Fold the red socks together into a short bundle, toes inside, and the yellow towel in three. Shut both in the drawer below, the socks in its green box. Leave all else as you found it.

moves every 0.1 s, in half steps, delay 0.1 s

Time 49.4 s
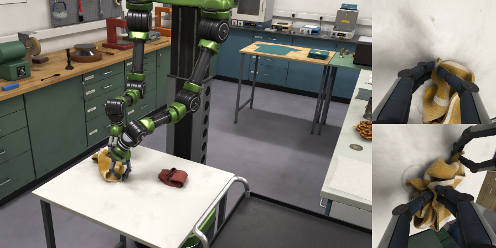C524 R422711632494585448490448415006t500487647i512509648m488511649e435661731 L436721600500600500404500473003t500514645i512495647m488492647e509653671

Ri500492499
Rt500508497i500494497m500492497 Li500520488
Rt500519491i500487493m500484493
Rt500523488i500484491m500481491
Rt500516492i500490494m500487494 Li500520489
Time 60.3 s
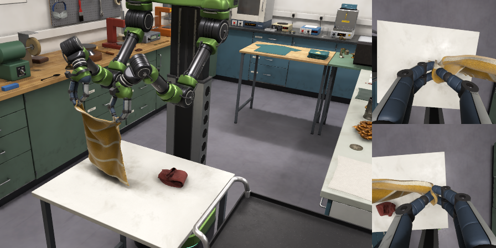C524 R391635609486596474410499544000t500494646i512504647m488504647e411636693 L439642584488596474411501545000t500512644i512496646m488497646e501638650

R499466498492502502500 L500470500493500504500
R500476500495502504500 L501478502495500504500
R500480500495500504500 L501480502495500504500m500518490
R501484502 L501484502
R502486501496500501500 L501488502497500503500
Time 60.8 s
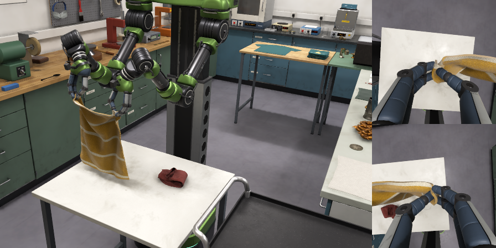C524 R390629608484594470411500545000t500494646i512504647m488504647e410634692 L439636584485594469411501545000t500512644i512496646m488497646e500637650

L501492502
R501494502
hold
hold
hold
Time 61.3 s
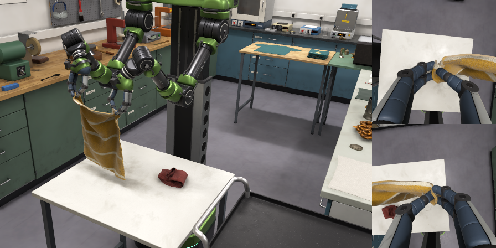C524 R390627608484593468411500545000t500494646i512504647m488504647e410634692 L438635584484593468411500545000t500512644i512496646m488497646e500637650

hold
hold
R503498503 L503498503
L505496503
hold
